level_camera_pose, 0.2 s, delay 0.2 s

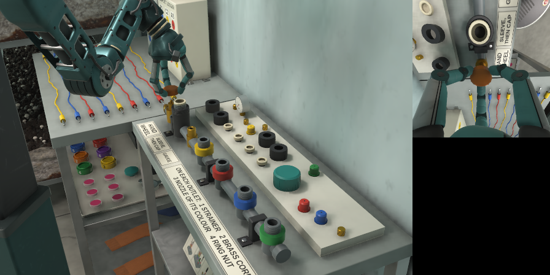R -121 493 1172, 0 100 -1, -98 0 19, 34, tips 0 -25 151, 21 12 151, -23 13 151. Base. Camera 1468, -2 48 87, 100 5 0
R470623543500600499402500519034t500500500i500500500m500500500 B500500500

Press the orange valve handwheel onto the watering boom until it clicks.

R469625544500600500402500519019t500522489i474485484m527484484
